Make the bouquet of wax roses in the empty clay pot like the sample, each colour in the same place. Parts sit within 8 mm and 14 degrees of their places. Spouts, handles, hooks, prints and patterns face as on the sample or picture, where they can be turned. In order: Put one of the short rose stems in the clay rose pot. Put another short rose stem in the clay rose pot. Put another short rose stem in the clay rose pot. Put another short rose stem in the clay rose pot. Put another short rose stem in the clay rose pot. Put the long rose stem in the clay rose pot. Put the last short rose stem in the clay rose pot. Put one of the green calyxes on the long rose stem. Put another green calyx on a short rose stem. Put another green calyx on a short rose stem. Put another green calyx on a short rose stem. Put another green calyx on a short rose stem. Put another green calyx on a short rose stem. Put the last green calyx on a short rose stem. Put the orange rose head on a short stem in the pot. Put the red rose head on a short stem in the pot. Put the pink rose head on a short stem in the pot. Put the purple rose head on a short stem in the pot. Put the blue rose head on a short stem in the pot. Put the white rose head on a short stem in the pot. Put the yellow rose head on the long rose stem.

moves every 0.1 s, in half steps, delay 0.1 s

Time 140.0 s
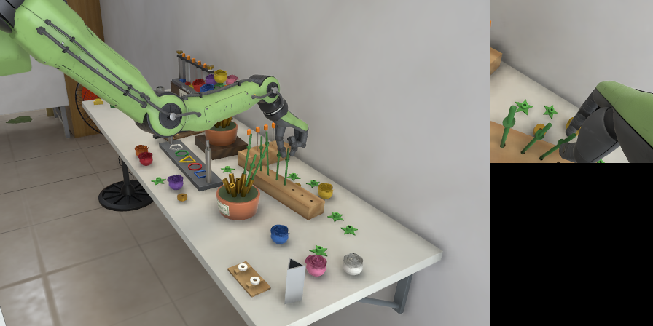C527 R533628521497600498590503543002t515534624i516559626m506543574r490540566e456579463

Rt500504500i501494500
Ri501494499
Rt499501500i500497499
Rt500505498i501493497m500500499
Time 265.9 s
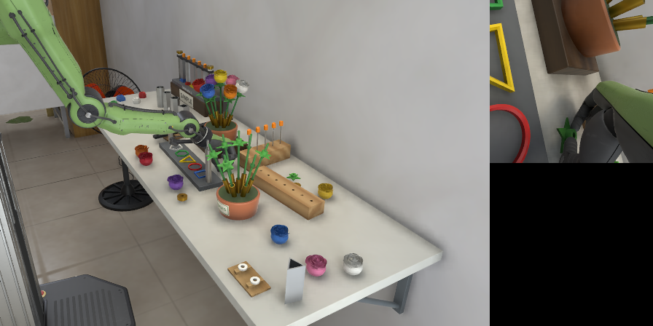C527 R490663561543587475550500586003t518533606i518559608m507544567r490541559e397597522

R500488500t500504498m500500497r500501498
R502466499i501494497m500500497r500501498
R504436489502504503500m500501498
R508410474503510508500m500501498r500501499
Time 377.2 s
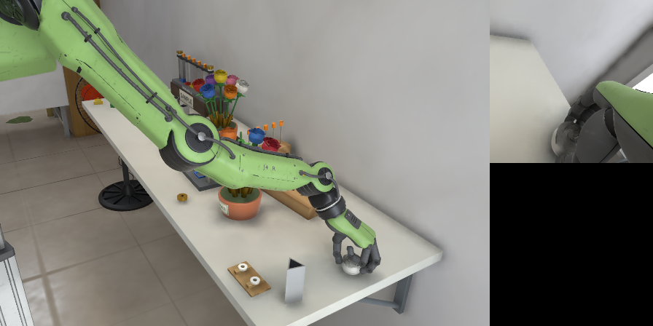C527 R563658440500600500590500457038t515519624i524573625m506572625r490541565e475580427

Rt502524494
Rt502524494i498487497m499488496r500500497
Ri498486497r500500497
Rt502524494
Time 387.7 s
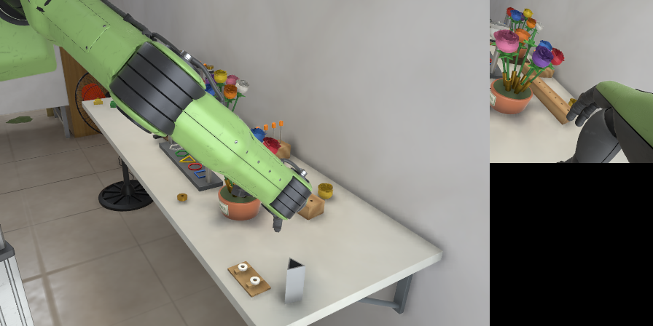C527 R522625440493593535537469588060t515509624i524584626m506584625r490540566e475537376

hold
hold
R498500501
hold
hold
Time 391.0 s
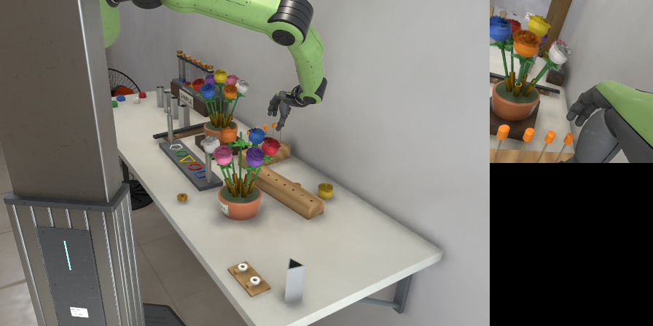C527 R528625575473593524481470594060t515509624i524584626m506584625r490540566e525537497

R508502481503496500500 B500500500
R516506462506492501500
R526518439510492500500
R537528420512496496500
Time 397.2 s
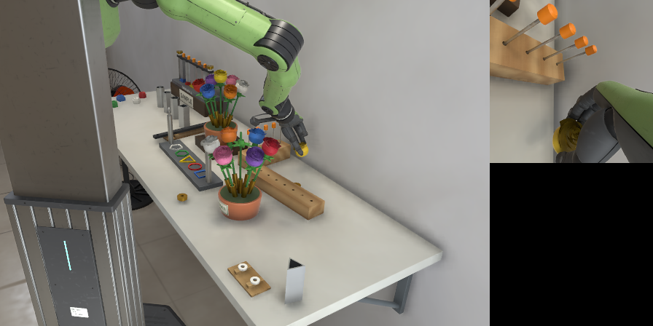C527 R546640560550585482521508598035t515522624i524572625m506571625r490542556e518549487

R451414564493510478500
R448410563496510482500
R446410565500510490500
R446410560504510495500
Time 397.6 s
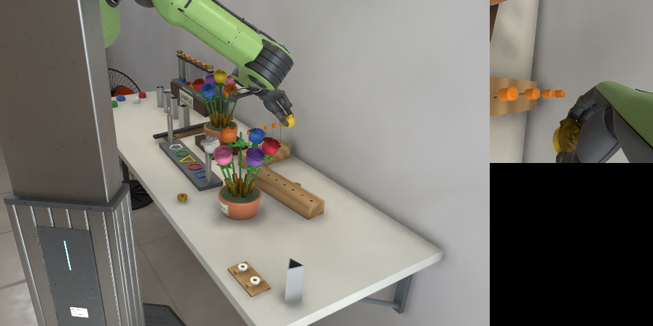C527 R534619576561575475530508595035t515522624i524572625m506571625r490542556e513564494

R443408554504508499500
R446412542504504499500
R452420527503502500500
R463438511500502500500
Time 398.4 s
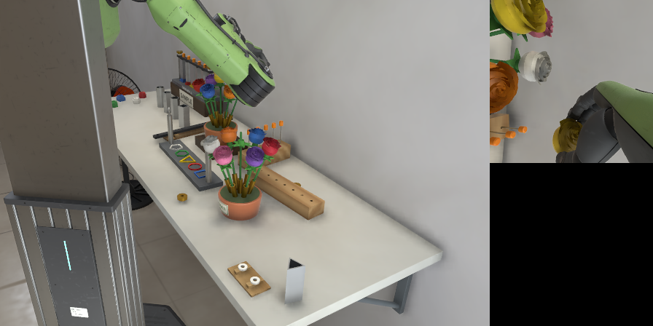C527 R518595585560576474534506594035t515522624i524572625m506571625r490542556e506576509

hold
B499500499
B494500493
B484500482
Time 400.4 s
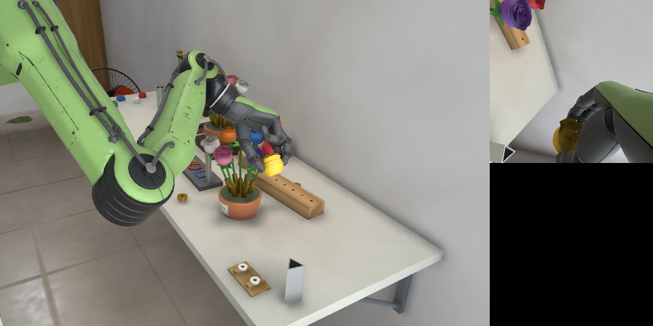C527 R514594438536575445580506560035t515522624i524572625m506571625r490542556e462576381

R502500503
hold
hold
hold
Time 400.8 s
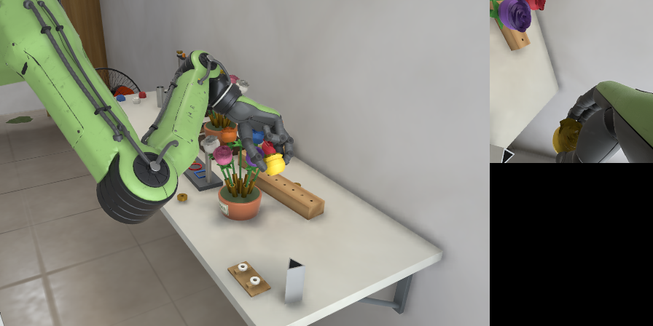C527 R514595438535575445580506559035t515522624i524572625m506571625r490542556e462576382

hold
R501502507 B500500500
R499506521508500504500
R495508542515502506500
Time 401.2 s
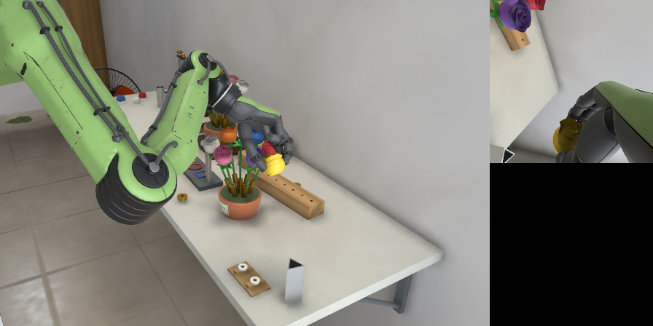C527 R514595440535577446580505559035t515522624i524572625m506571625r490542556e461577383

R488504570520500510500
R483494592524498514500
R477482604527496515500
R471474606529498515500
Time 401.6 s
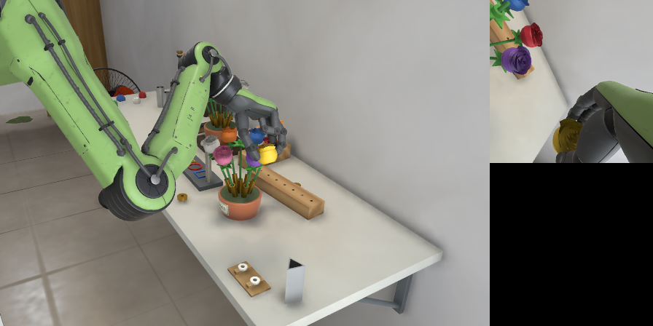C527 R511594458527588461579503561035t515522624i524572625m506571625r490542556e458588403

R470476607530500519500
R472484608530502522500
R476492610529502521500
R479500610528500519500
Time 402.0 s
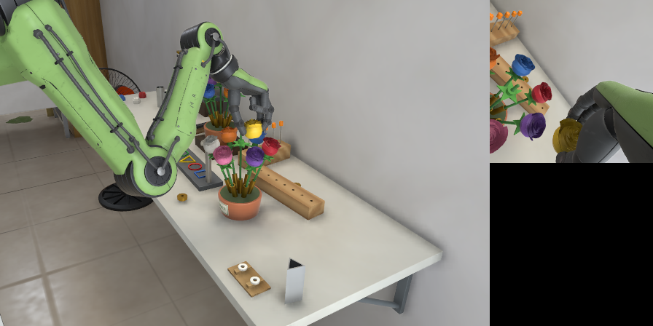C527 R505591479515597478580502561035t515522624i524572625m506571625r490542556e456592422

R480506602524500517500
R480510589521500514500t501528492m500486496r500501499
R485512565516498511500
R489512541509498505500
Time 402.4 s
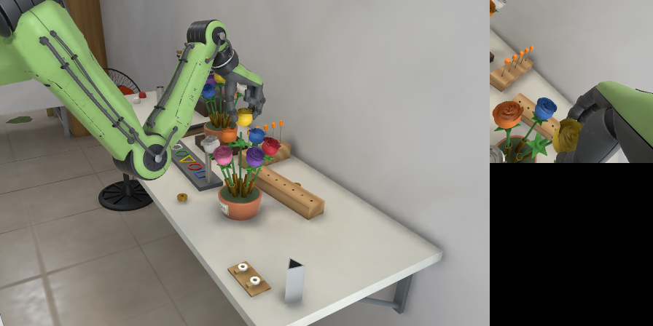C527 R500593502502600495579502561035t515522624i524572625m506572625r490543555e450592442

R494508522
R498504507503500500500
hold
hold
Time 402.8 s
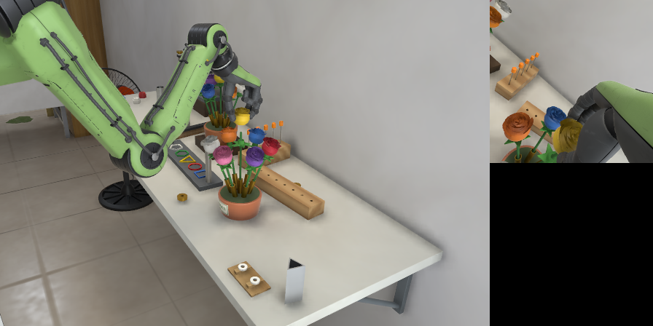C527 R499594504500600498579501562035t514522624i524572625m506572625r490543555e448592444

R501504494503504500500
R501508489506510501500
R502514486506510501500
R500516487504508499500
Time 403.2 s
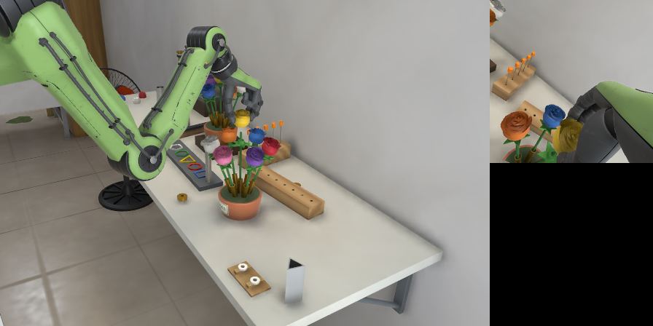C527 R499596503500600500582500558035t514522624i524572625m506572625r490543555e448593442

R499512493503504500500
hold
hold
hold
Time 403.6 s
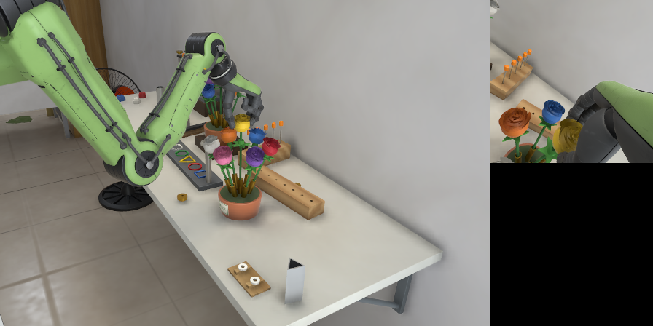C527 R499598502500600502583499556035t514522624i524572625m506572625r490543555e447594439

Rt503528492m500485495
R501502502
R502508503
R500510503
R498512501
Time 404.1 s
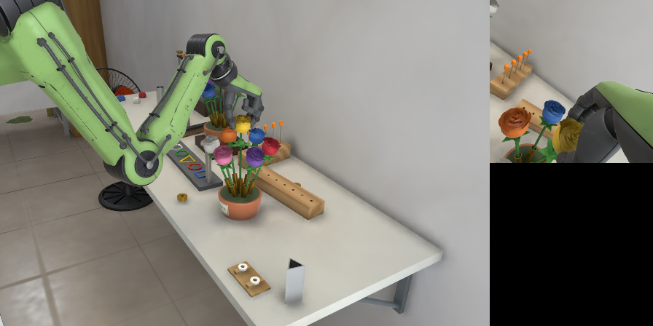C527 R500599502500600502583499556035t514522624i524571625m506572625r490543555e446595438

R500510500
R500510500
R499512498
R500516500498498501500
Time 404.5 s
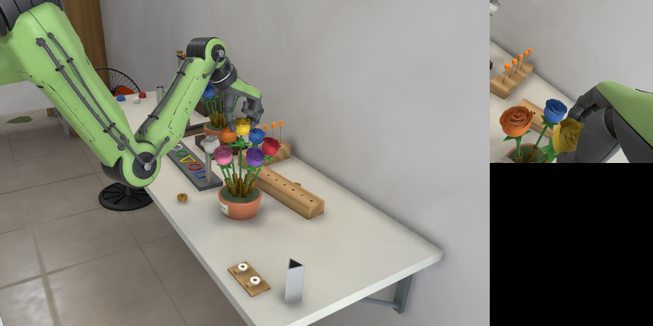C527 R500601502500600502583498556035t514522624i524571625m506572625r490543555e446595438

R500518500t504528492
R500520500
R500520500
R499518498
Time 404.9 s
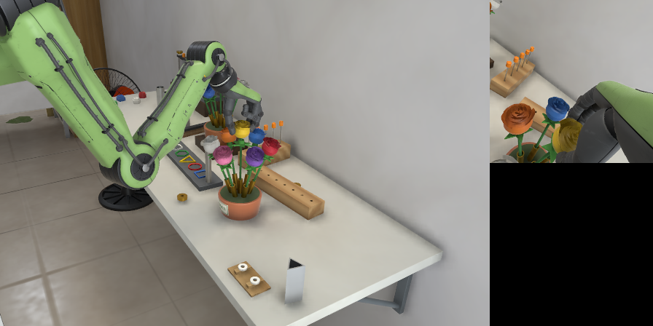C527 R500603502500600502582499557035t516522624i524571625m506571625r490543555e445595437

R499518498
R500518500
R500520500
R500520500
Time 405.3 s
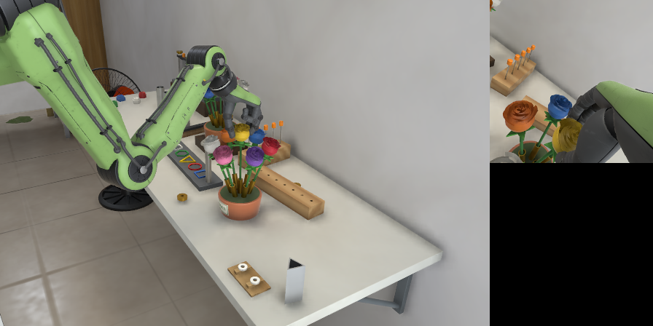C527 R499605502500600502582499557035t516522624i524571625m506571625r490543555e444596436

hold
R502500499498500501500
hold
hold
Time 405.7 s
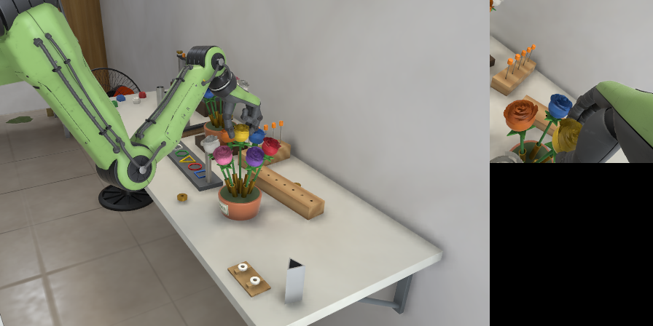C527 R499605502500600502582499557035t516521624i524571625m506571625r490543555e444596436

hold
R497502500
hold
hold
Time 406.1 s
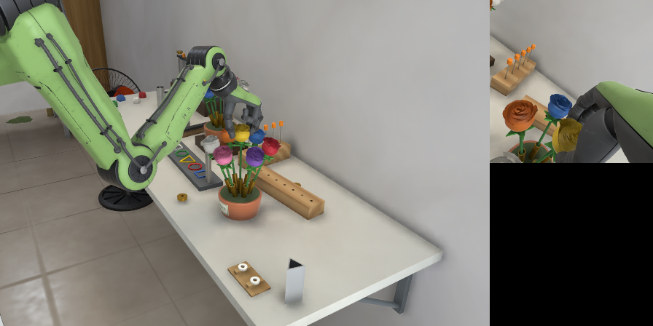C527 R499605502500600502582499557035t516521624i524571625m506571625r490543555e444596436

R500502500t501520495i499490498m500490497
Rt500506499i500497499m500497499
Rt500499500i500501500m500501500
Rt500498500i500502500m500502500
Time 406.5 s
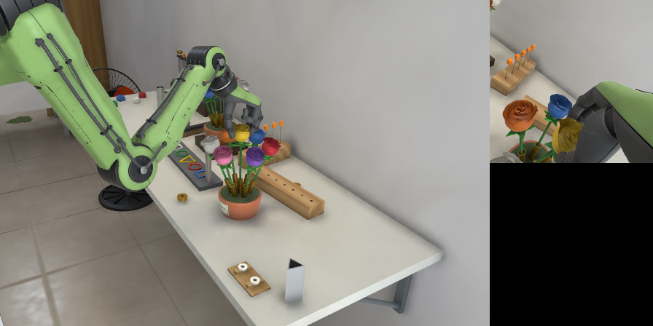C527 R499605502500600502582499557037t516520624i524572625m506572625r490543555e444596436

Rt500497500i500503500m500503500
Rt500496500i500504500m500505500r500500501
Rt500491500i500509500m500510500r500498505
Rt500494500i500507500m500508500r500499505
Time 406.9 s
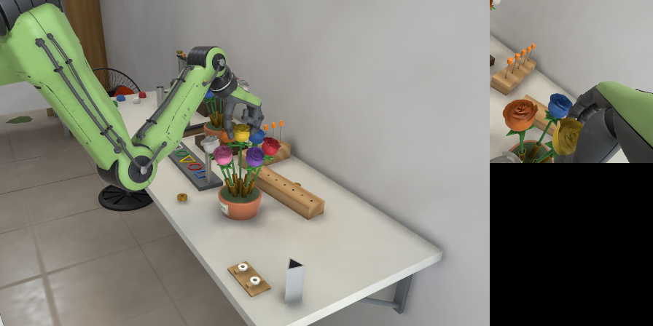C527 R500605502500600502582499557048t516515624i524577625m506578625r490543557e444596436

Rt499496500r500499505
Rm500501500r500499505
Rr500499505
Rr500499504
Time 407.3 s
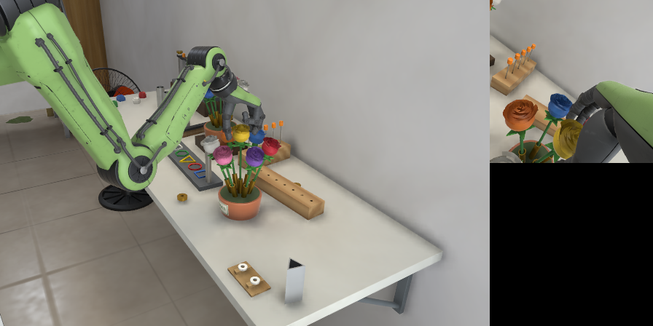C527 R500605502500600502582499557057t515511624i524582625m506583625r490541564e444596436

hold
hold
hold
R500480500
R499462498t500496500i500505500m500504500
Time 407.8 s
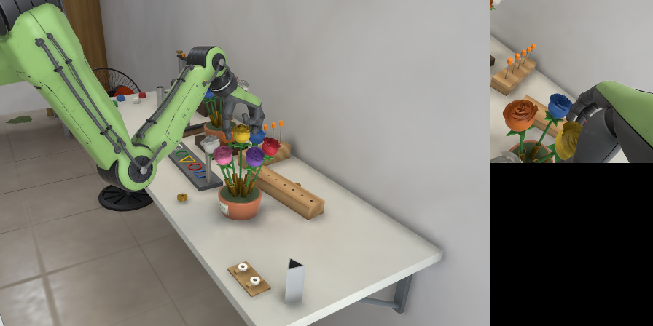C527 R499605502500600502582499557057t515511624i524582625m506583625r490540566e444596436

R494450495500498497500t500488500i500513500m500512500
R483448491501494494500t500482500i500520500m500520500
R462444477499484488500t500481499i499516500m500520500
R442444461496476482500
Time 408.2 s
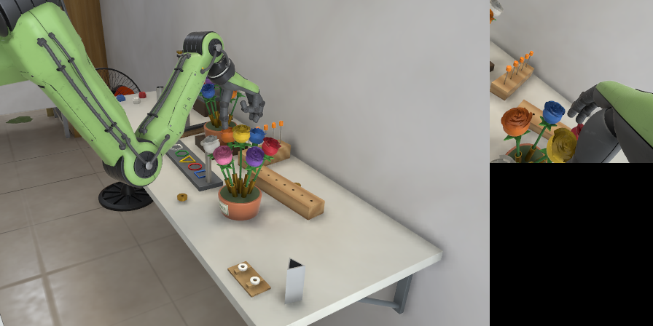C527 R498596501502600502581497558079t515500625i524595626m507594626r490540566e446595438

R434458455492474483500i500504499
R439474454489474489500
R450486463488480491500
R468490475494486495500
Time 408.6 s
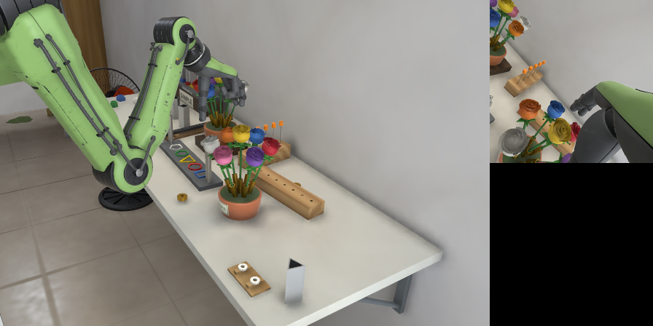C527 R486586492514599499569491572096t515488623i524605625m507607625r490540566e441597435

R483496488498494497500
hold
hold
R500500500
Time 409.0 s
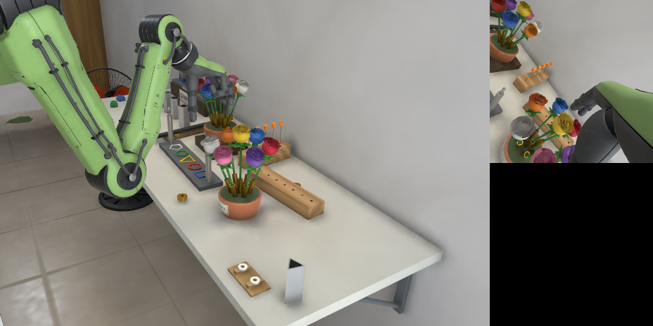C527 R482585488517598497564491576096t515488623i524605624m507607625r490540566e439598434

hold
hold
hold
hold
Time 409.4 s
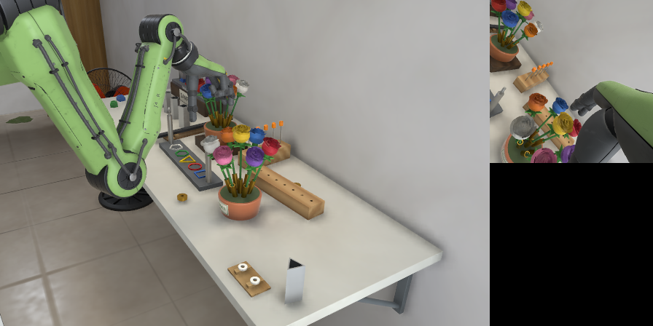C527 R482585488517599497564491576096t515488623i524605624m507607625r490540566e439598434

hold
hold
hold
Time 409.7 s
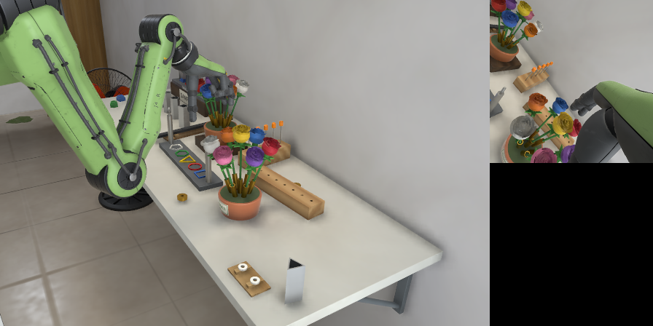C527 R482585488517599497564491576096t515488623i524605624m507607625r490540566e439598434

hold
hold
hold
hold
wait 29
done
